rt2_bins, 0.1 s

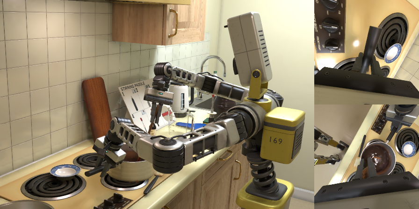R 396 156 245, -9 38 -92, 70 68 21, 9. L 465 402 93, 42 4 -91, 91 2 42, 23. Base. Camera -375 1341 673, 52 -81 -25, -83 -55 4

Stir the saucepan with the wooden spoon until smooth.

0 141 121 128 125 123 127 255 128 128 128 128 128 128 215 128 128 128
